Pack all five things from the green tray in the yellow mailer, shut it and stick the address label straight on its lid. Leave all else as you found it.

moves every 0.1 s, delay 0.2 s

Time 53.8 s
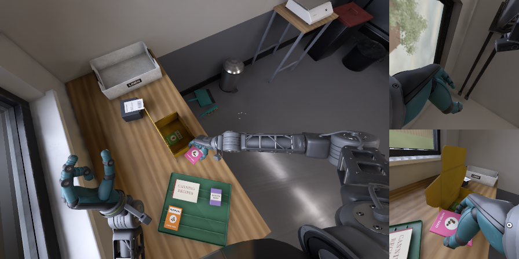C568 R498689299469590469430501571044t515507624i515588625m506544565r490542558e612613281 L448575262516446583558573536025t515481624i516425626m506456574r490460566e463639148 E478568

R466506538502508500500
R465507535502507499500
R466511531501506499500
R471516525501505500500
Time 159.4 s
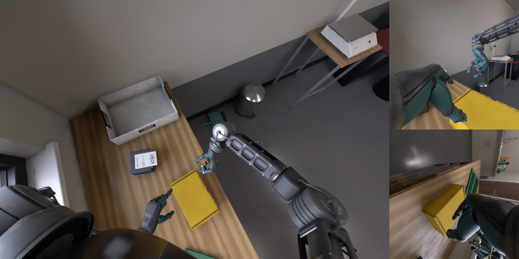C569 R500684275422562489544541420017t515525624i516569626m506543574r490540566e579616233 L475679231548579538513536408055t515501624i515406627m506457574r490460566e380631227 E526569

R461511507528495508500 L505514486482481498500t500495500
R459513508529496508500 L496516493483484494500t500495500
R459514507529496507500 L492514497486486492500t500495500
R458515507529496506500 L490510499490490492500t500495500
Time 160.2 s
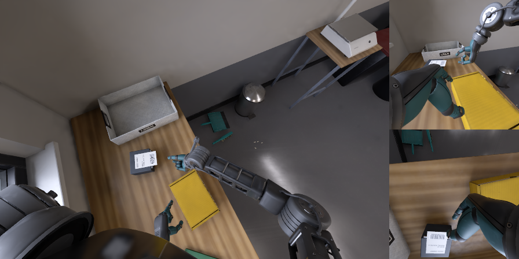C569 R469693283411541520537591481017t515524624i516569626m506543574r490540566e573625229 L477687222542587526551501414047t515490624i515399625m506457574r490460566e385632214 E526569

R487508503510499501500 L500500500t500497500
R494504501505500500500
Lt500498500
Lt500503500
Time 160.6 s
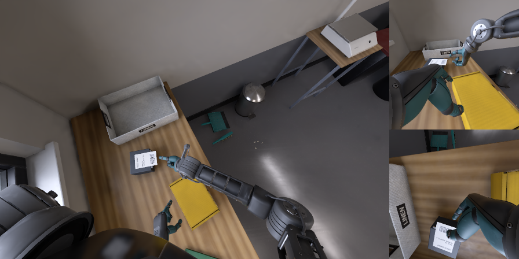C569 R458697285408531525534594506017t515524624i516569626m506543574r490540566e566630226 L476687223543587526552500415043t515486624i515399625m506457574r490460566e385632214 E526569

Lt500496500i500506502m500500499r500500499
R500501500 Lt500498500i500504500m500499500r500501500
Lt500498500
Lt500499500i500501499m500500501r500500501
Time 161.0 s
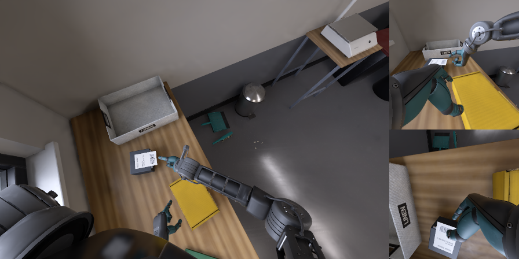C569 R458697285409531526534594506017t515524624i516569626m506543574r490540566e566630226 L476687222543587526552500414040t515485624i515402626m506457574r490460566e385632214 E526569

Lt500499500i500503500
Li500505500
Lt500499500i500505500
Lt500499500i500504500
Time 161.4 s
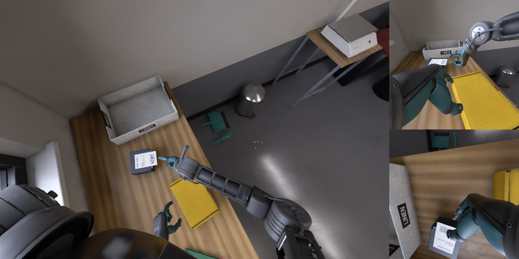C569 R458697285409531526534594506017t515524624i516569626m506543574r490540566e566630226 L476687222543587526552500414036t515483624i515407626m506456575r490460567e385632214 E526569

Lt500499500i500504500
Lt500504500i500504500
Lt500504500i500504500
Li500504500
Li500504500
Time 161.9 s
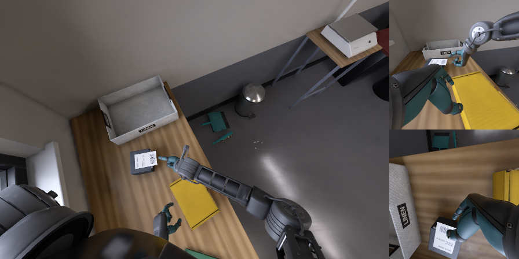C569 R458697285409531526534594506017t515524624i516569626m506543574r490540566e566630226 L476687223543587526552500414035t515485624i515413626m506456575r490460567e385632214 E526569

Lt500501500i500504500
Li500504500
Li500505500
Li500505500
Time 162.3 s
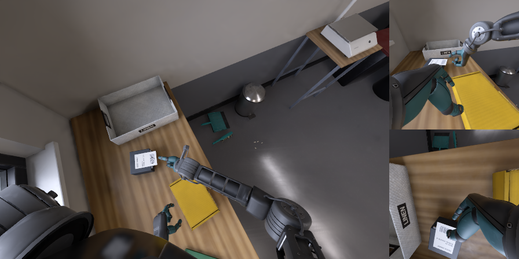C569 R458697285409531526534594506017t515524624i516569626m506543574r490540566e566630226 L476687223543587526552500414034t515486624i515418626m506456575r490460567e385632214 E526569

Li500505500
Li500505500
Li500505500
Li500505500
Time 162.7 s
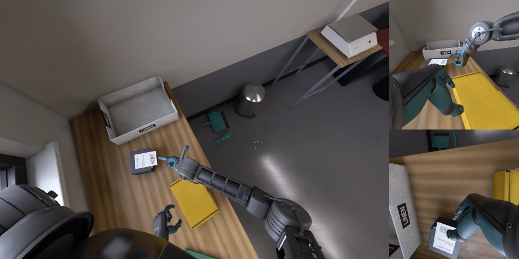C569 R458697285409531526534594506017t515524624i516569626m506543574r490540566e566630226 L476687222543587526552500414031t515487624i515424626m506456575r490460567e385632214 E526569

Li500505500
Li500506500
Li500506500
Li500506500
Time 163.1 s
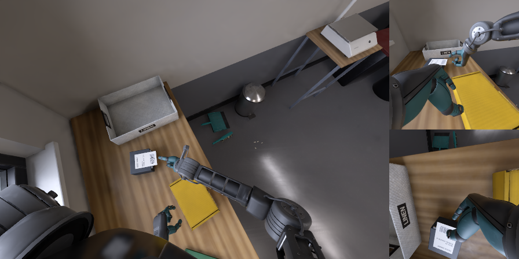C569 R458697285409531526534594506017t515524624i516569626m506543574r490540566e566630226 L476687223543587526552500414028t515487624i516431626m506456575r490460567e385632214 E526569

Li500506500
Li500506500
Li500506500
Li501506500
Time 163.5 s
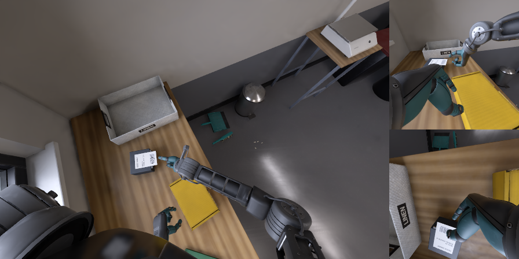C569 R458697285409531526534594506017t515524624i516569626m506543574r490540566e566630226 L476687222543587526552500414025t515487624i516437626m506456575r490460567e385632214 E526569

Li501506500
Li501506500
Li501506499
Lt500486499i501510496m500500498r500500498
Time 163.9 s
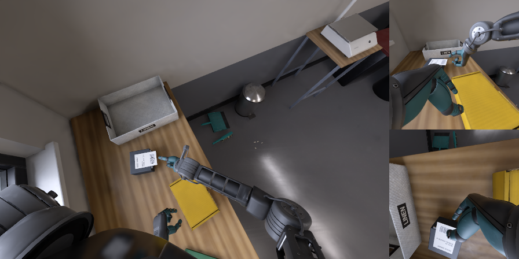C569 R458697285409531526534594506017t515524624i516569626m506543574r490540566e566630226 L476687223543587526552500414021t515487624i516445626m506456575r490460567e385632214 E526569

Lt500492500i500503500m500500499r500500499
Lt500492500
Lt500495500m500500501r500500501
Lt500494500
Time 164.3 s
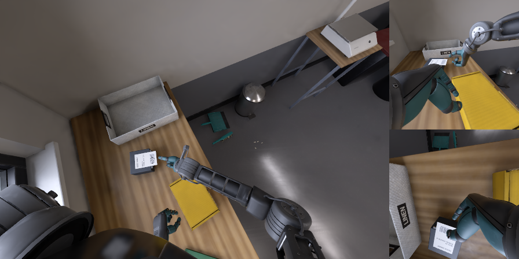C569 R458697285409531526534594506017t515524624i516569626m506543574r490540566e566630226 L476687223543587526552500414009t515478624i517450625m506456573r490460565e385632214 E526569

Lt500493500
Lt500493500
Lt500494500
Lt500494500
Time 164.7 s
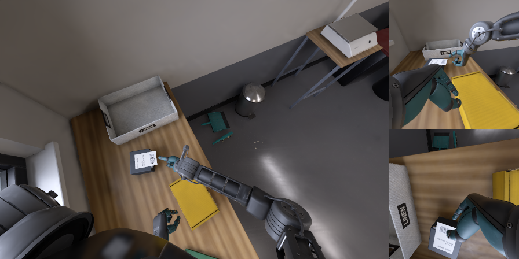C569 R458697285409531526534594506017t515524624i516569626m506543574r490540566e566630226 L476687223543587526552500414003t515471624i517449625m506456574r490460566e385632214 E526569

Lt500495500
R499501500 Lt500495500
R496503500 Lt500495500
R492506501 Lt500495500
